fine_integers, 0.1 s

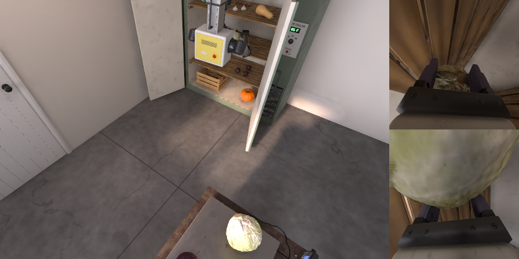R 765 2 174, 64 37 -67, 73 -1 69, 66. L 782 178 182, 62 -39 -68, 72 -6 69, 65. Base. Camera -1669 -822 1295, 58 35 -74, 53 -85 1
76497,244,17428,17426,20022,11099,6561,78176,17835,18154,18322,14642,3326,6463,0,0,0

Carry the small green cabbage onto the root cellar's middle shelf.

76754,1681,17798,17666,19678,11685,6400,78072,16161,18038,18240,14375,2979,6400,-8,1,0
